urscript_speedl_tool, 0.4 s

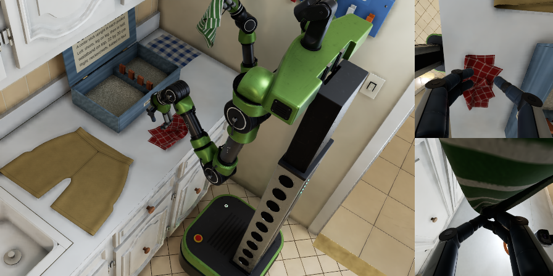R 185 882 1408, -45 -63 -64, 54 38 -75, 0, tips 0 -2 141, 12 7 146, -12 3 144. L 12 1406 1223, 2 100 -1, -84 2 54, 35, tips 0 26 146, 12 -26 147, -12 -26 147. Base. Camera 1539, 12 77 63, 99 -15 0

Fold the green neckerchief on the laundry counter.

speedl(in_tool([-0.086, 0.004, -0.012, -0.02, -0.43, 0.15]), a=5) # right
rq_move(255) # right
set_thumb([0.000, 0.000, 0.000]) # right
set_index([0.000, 0.000, 0.000]) # right
set_middle([0.000, 0.000, 0.000]) # right
speedl(in_tool([0.000, 0.000, 0.000, 0.00, 0.00, 0.00]), a=5) # left
rq_move(185) # left
set_thumb([0.000, 0.000, 0.000]) # left
set_index([0.000, 0.000, 0.000]) # left
set_middle([0.000, 0.000, 0.000]) # left
set_base([0.000, 0.000, 0.000])
